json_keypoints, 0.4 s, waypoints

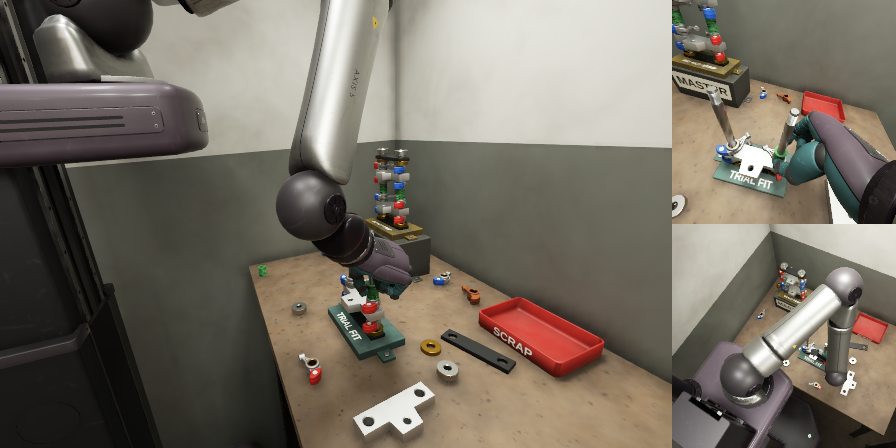R 374 -105 110, 3 43 -90, 100 -9 -1, 7, tips 15 31 124, 16 62 125, 6 45 63, -10 43 56, -22 42 51. Base. Camera 165 -512 372, 33 89 -30, 93 -36 -6
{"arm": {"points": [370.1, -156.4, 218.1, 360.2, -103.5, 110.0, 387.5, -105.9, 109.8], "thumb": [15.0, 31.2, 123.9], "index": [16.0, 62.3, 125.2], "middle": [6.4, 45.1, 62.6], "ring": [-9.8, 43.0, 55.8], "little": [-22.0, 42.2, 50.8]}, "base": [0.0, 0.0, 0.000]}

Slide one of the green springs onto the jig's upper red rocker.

{"arm": {"points": [369.0, -155.5, 218.4, 354.0, -103.0, 109.7, 393.6, -106.6, 109.7], "thumb": [14.9, 20.7, 123.9], "index": [14.5, 72.8, 125.2], "middle": [6.5, 44.1, 67.6], "ring": [-9.8, 41.0, 59.8], "little": [-21.0, 40.2, 52.8]}, "base": [-0.2, -0.4, 0.000]}
